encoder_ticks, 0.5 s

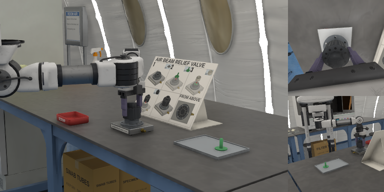R joints 9 90 -88 84 -90 92 -43, 732 313 79, 0 0 -100, 88 47 0, 71. Torso joints 654. Base. Camera 231 -1321 464, 31 93 -18, 95 -32 0
2155,3075,1052,3005,1021,3098,1557,71,654,0,0,2048

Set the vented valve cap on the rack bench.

2153,3083,1057,3000,1033,3106,1422,60,648,0,0,2048
